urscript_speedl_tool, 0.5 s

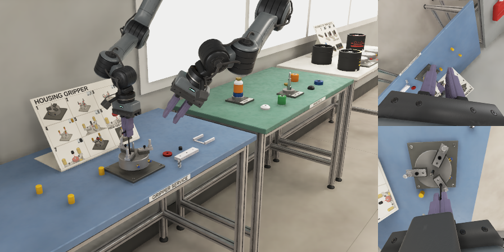R -228 557 1379, 0 100 0, 85 0 -52, 4. L -53 381 1072, -55 82 15, -83 -55 -4, 22. Base. Camera 727, 0 36 93, 100 1 0

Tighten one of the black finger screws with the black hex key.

speedl(in_tool([-0.001, 0.000, 0.000, 0.00, -0.01, 2.10]), a=5) # right
rq_move(244) # right
speedl(in_tool([0.000, 0.000, 0.000, 0.00, 0.00, 0.00]), a=5) # left
rq_move(194) # left
set_base([0.000, 0.000, 0.000])
